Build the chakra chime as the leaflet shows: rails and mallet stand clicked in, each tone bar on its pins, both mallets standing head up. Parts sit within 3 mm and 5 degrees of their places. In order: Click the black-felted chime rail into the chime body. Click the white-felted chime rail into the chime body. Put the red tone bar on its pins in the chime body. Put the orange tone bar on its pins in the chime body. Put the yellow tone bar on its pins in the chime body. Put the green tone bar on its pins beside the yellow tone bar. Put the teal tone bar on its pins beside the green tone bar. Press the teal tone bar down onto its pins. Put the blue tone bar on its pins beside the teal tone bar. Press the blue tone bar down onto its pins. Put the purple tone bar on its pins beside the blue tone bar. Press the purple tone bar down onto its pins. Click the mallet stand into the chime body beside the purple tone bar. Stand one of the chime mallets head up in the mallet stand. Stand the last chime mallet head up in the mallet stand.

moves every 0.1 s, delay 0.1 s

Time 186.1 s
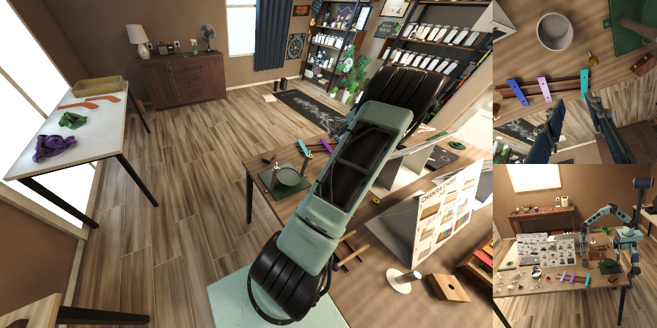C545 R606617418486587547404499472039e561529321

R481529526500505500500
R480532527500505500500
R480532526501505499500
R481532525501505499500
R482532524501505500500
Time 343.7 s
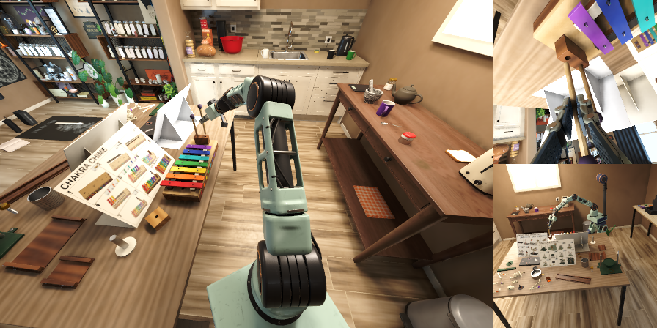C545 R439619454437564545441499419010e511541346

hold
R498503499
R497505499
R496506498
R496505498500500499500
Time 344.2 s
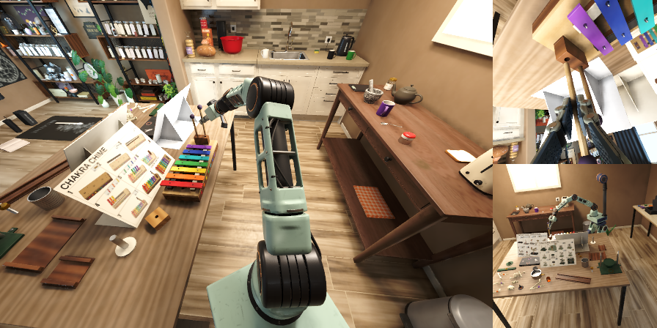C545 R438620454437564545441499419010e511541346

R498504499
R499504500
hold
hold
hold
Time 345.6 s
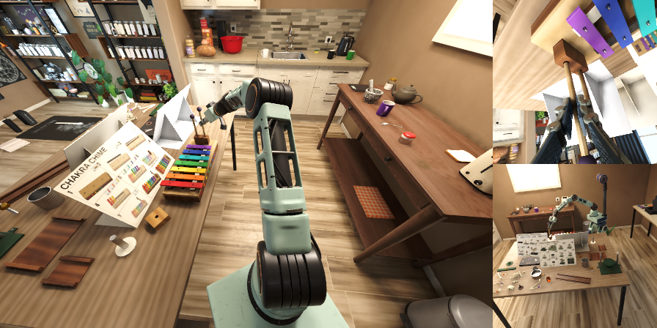C545 R437622453438564544441499419010e510542346

R500509500
R500515500
R499518500
R500520500
R500518500
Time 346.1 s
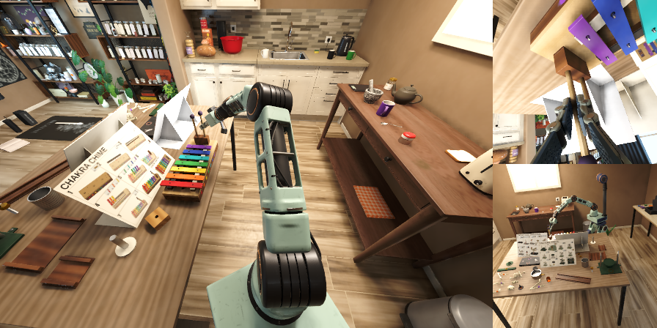C545 R437629453438565544441498419010e511545348

R500513500
R500507500
hold
hold
R499502500500500500520
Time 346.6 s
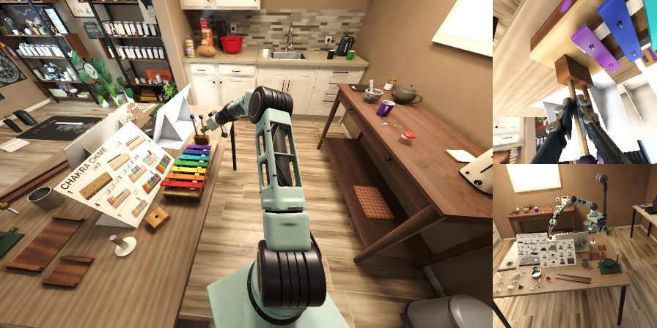C545 R437633453437564544441498419010e512548350

hold
hold
hold
hold
hold
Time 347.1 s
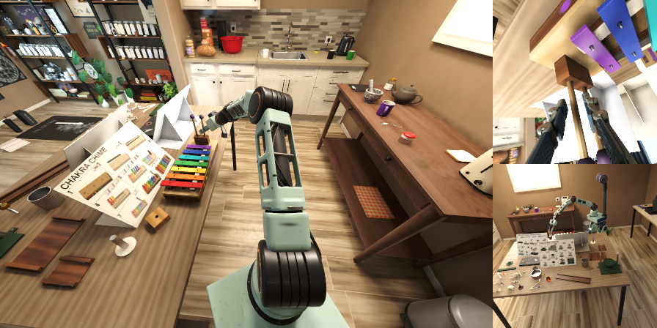C545 R437634453437564544441498419030e512549350

R502498499
R504496497
R508491495
R512486492
R516480489
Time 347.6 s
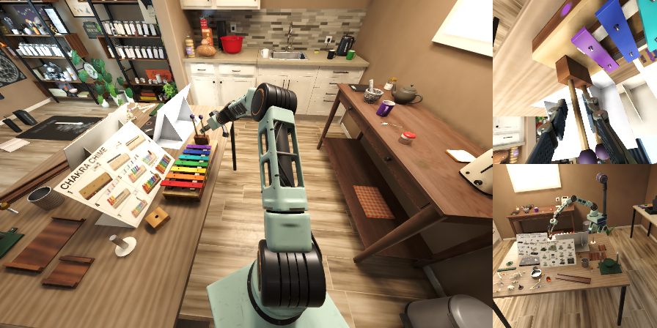C545 R441630451437564544441498419030e515544348

R517473488
R517468488
R516464488e502472479
R514464489e500474479
R512467491e502479482
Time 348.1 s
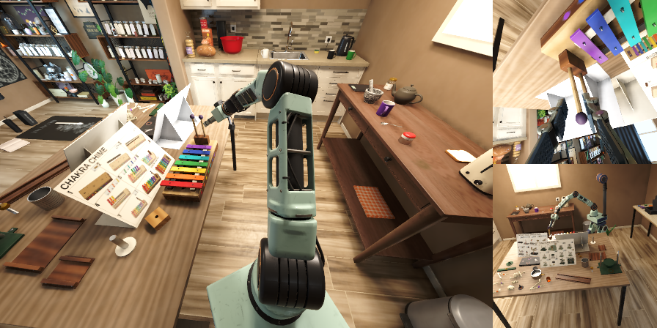C545 R450612444437564545441498419030e520530338

R511476493e502485486
R507483496e501490490
R503490497e500495495
Re500498498
hold
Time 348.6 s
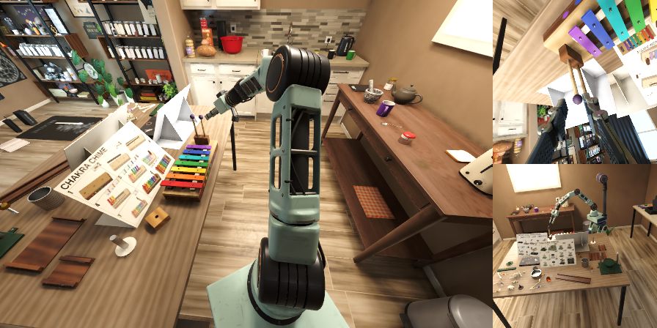C545 R453604442437564544441498419030e520525333

hold
hold
hold
hold
hold
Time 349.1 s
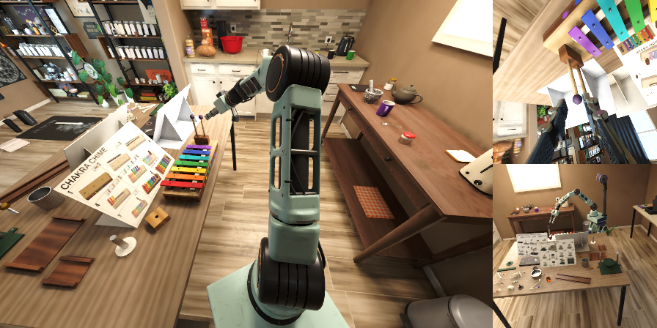C545 R453604442437564544441498419030e520525333

hold
hold
hold
hold
hold
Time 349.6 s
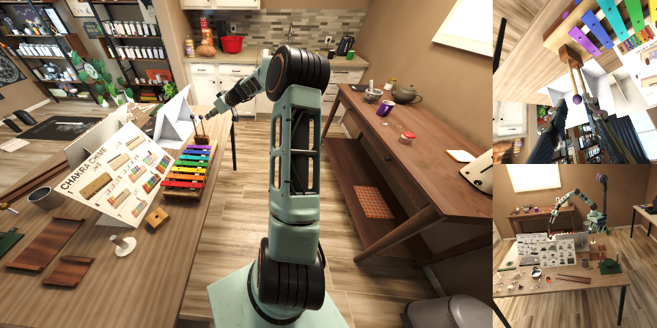C545 R453604442437564544441498419030e520525333

done
